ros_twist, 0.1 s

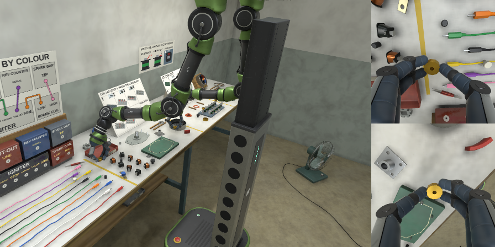R 406 -130 83, 0 0 -100, -79 -62 0, 17, tips 0 -17 145, 12 17 146, -12 17 147. L 493 423 83, 0 -1 -100, 12 99 -1, 17, tips 0 17 145, 12 -17 146, -12 -17 146. Base. Camera -458 1239 914, 45 -78 -45, -84 -53 9

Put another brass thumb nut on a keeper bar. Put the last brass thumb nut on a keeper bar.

right_twist: {linear: {x: 0.011, y: 0.004, z: 0.016}, angular: {x: 0.00, y: 0.00, z: 0.90}}
right_gripper: {position: 0.002}
right_thumb: {thumb_x: 0.000, thumb_y: 0.000, thumb_z: 0.000}
right_index: {index_x: 0.000, index_y: 0.000, index_z: 0.000}
right_middle: {middle_x: 0.000, middle_y: 0.000, middle_z: 0.000}
left_twist: {linear: {x: -0.003, y: -0.061, z: 0.020}, angular: {x: 0.00, y: 0.00, z: 0.90}}
left_gripper: {position: 0.002}
left_thumb: {thumb_x: 0.000, thumb_y: 0.000, thumb_z: 0.000}
left_index: {index_x: 0.000, index_y: 0.000, index_z: 0.000}
left_middle: {middle_x: 0.000, middle_y: 0.000, middle_z: 0.000}
cmd_vel: {linear: {x: 0.000, y: 0.000}, angular: {z: 0.00}}
